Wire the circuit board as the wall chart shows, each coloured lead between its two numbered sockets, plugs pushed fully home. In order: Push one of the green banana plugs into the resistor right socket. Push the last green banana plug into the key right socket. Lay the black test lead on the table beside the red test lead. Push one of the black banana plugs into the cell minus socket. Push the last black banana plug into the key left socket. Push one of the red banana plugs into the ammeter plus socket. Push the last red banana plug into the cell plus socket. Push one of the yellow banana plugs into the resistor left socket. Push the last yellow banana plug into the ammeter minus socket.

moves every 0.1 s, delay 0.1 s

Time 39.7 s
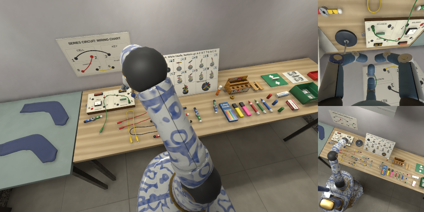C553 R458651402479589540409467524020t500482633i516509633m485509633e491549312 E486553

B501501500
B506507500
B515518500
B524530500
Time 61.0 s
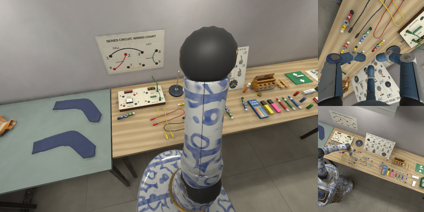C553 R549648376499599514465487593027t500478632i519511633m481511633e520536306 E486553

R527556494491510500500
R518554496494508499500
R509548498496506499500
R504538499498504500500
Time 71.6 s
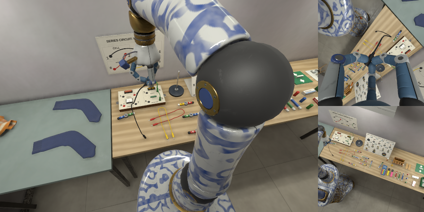C553 R485597346499599488464510593008t500485633i509505630m492508632e521529280 E486553

R453543481502499501500
R454540481
R454540481502500501500e475505503
R454542484
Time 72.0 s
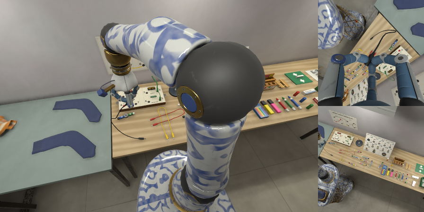C553 R468613339499600491463509592008t500485633i509505630m492508632e515530282 E486553

R456544487502500501500
R463548496503500501500
R468552505503500501500
R475555516502500501500
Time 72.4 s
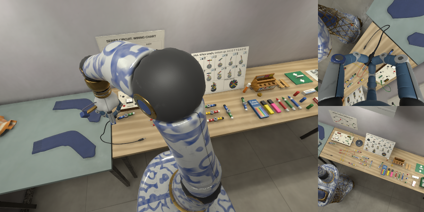C553 R449633334500600493463506593008t500485633i509505630m492508632e500534286 E486553

R483556525502500501500
R492556529503500501500
R500556530
R512555530503500501500
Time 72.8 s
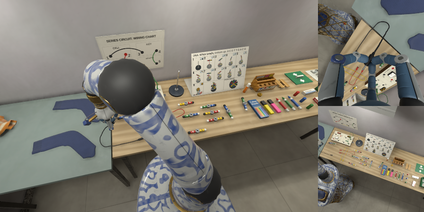C553 R441657342500600496463504593008t500485633i509505630m492508632e484545296 E486553

R523552528
R533549525502500501500
R538546522502500500500
R537542519
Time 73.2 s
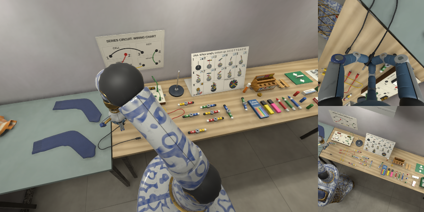C553 R449680354500600498463502593008t500485633i509505630m492508632e479556309 E486553

R530537514
R521529509
R513521505
R507512502
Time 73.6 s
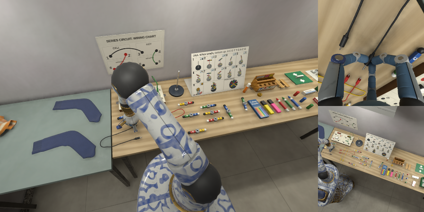C553 R462696360500600499463501593008t500485633i509505630m492508632e480565321 E486553

hold
R500500500
Rt500505497i499499500
Ri498499500m501498500
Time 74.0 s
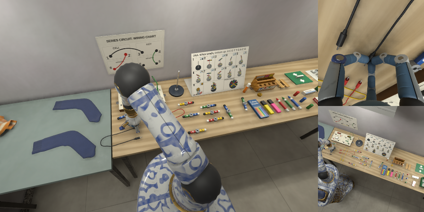C553 R464699360500600500463500593004t500487632i509505630m494504630e481566323 E486553

Rt500499500i500500501m499500501
Rt500492502i507504502m492505502
Rt500486502i513508502m485509502
Rt500486502i514508502m484509502
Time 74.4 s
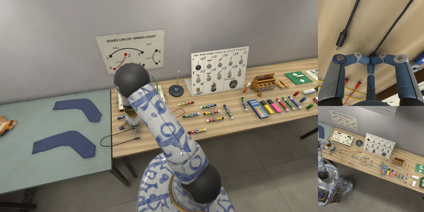C553 R464699360500600500463500593006t500486631i510505631m492504631e481566323 E486553

Ri510506501m489506501
Rt500496500
hold
hold
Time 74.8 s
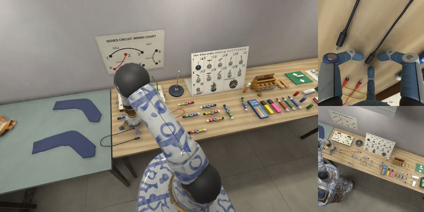C553 R464699360500600500463500593037t500473633i523513633m477513632e481566323 E486553

hold
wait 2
R500491500e499494494
R500480500
R501470500
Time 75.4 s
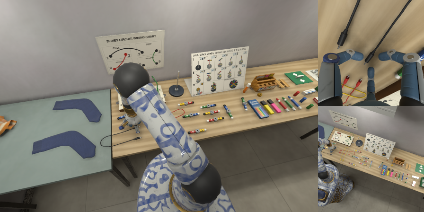C553 R464696360500600500463500593038t500473633i524514633m477513632e481566322 E486553

R501465500
R500463500500500500500
R500465500
R500471500
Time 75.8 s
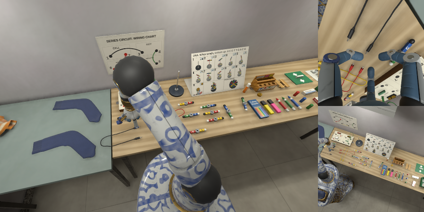C553 R464681361499600500463500593038t500473633i524514633m477513632e484556315 E486553

R500480500
R500489500
hold
hold
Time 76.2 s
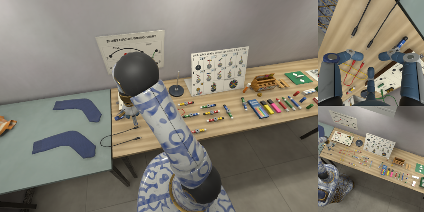C553 R464674360499600500463500593038t500473633i524514633m477513632e487551311 E486553

hold
R497492499500498499500t500506500i496498500m504498500
R494486497501494498500
R490490495502487495500t500505500i496498500m504498500
R487499494502479491500t500503500i496497500m504498500
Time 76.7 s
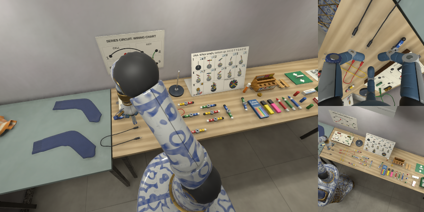C553 R463671360501600500459500591032t500477633i521512633m479512632e487550309 E486553

R485504494501474489500t500502500i496497500m504498500
R486506493501471488500t500503500i496498500m503498500
R488507494500470487500t500501498i497499498m503498498
R489508495498471486500t500506496i491495494m509495494
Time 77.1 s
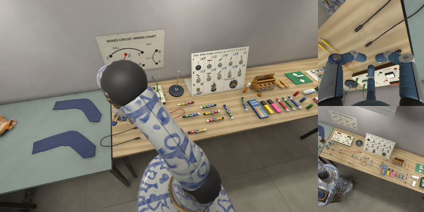C553 R458672358515599505430507571023t500480633i517509633m483510632e480553305 E486553

R491510496497471486500t500500499i498499499m501499499
R493511497496471486500t500504499i495497498m505497498
R495512497495472485500t500498503i504502504m496502504
R496513498494472484500t500499502i504502503m497502503e481521497
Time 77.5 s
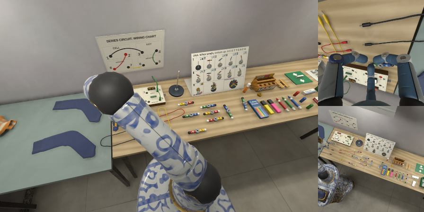C553 R454676356532594511409526533014t500483631i512507630m488507630e472560305 E486553

R499514499493473484500e482522499
R502515500491474484500e484523502
R503517500491477485500
R503519500492481488500
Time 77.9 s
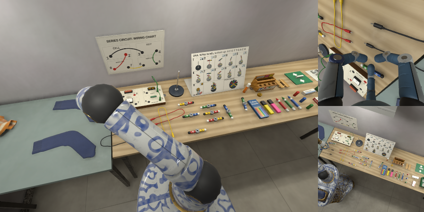C553 R454682356549585517415552487019t500482632i515509633m485509633e463572305 E486553

R503519501496489493500
R504518502
R503512501
R501503500500500500500
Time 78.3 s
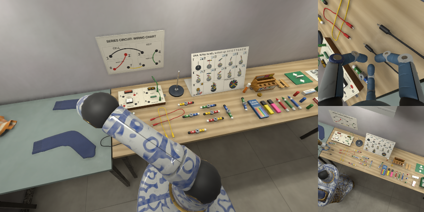C553 R455690357554582520423558473019t500482632i516509633m485509633e460578306 E486553

hold
R500500500
R502501501
R508504503
